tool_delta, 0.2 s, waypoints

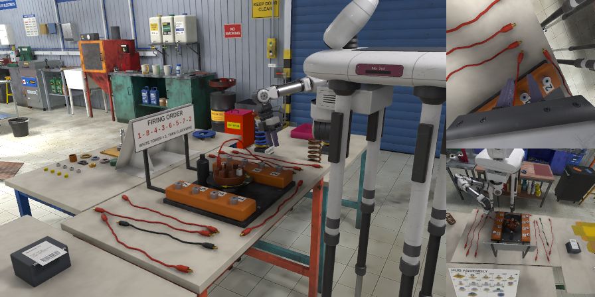R 210 503 1573, 24 96 -12, 56 -24 -79, 28. Base. Camera 662, -1 31 95, 100 4 0

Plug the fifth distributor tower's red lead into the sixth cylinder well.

R510499531503499518500 B500500500
